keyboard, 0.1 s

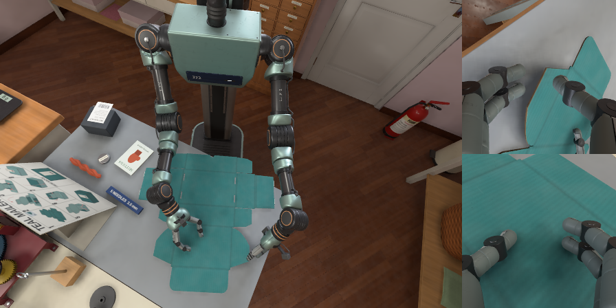R -88 893 55, 52 57 -64, -70 -14 -70, 50, tips 0 -33 145, 12 33 146, -12 33 147. L 144 878 4, -47 77 -44, -69 -63 -36, 30, tips 0 24 145, 12 -22 147, -12 -23 147. Base. Camera 914, 6 90 44, 100 -7 0

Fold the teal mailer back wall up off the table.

R> d1 r3 w1 z7
